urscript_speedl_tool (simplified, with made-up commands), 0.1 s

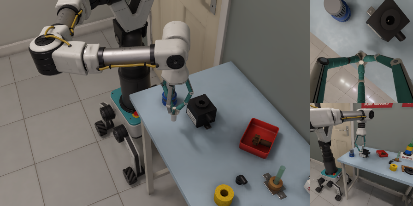R 43 859 764, 0 100 0, 61 0 -79, 8, tips 0 -10 198, 9 5 199, -9 5 199. Camera 976, -2 74 68, 100 3 0

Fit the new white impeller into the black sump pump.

speedl(in_tool([0.233, 0.057, -0.049, -0.01, 0.01, -0.96]), a=5)
rq_move(233)
set_thumb([0.000, 0.000, 0.000])
set_index([0.000, 0.000, 0.000])
set_middle([0.000, 0.000, 0.000])
